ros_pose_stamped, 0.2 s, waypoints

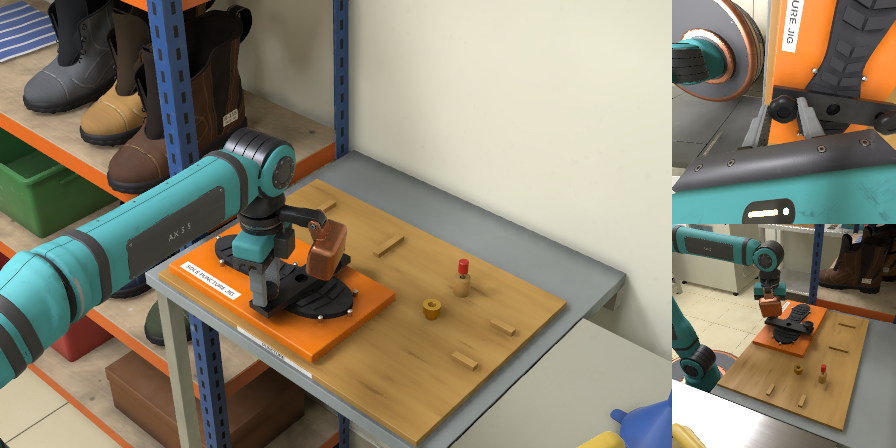R 435 124 83, 0 0 -100, 85 53 0, 37. Camera -135 -809 981, 49 65 -58, 79 -61 -1
pose: {position: {x: 0.4347, y: 0.1236, z: 0.0834}, orientation: {x: -0.484, y: -0.875, z: 0.000, w: 0.002}}
gripper: {position: 0.0371}

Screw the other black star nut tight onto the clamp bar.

pose: {position: {x: 0.4343, y: 0.1242, z: 0.0844}, orientation: {x: -0.737, y: -0.676, z: -0.003, w: -0.001}}
gripper: {position: 0.0000}
